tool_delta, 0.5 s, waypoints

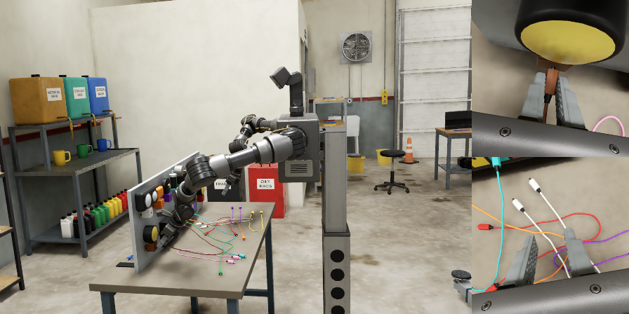R -95 597 2266, -50 86 8, 16 0 99, 33. L -373 692 1759, -58 81 12, 21 0 98, 14. Base. Camera 1584, -1 17 98, 100 5 0

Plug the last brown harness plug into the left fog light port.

R500500502500500500500 L510500507500502500486 B500500500
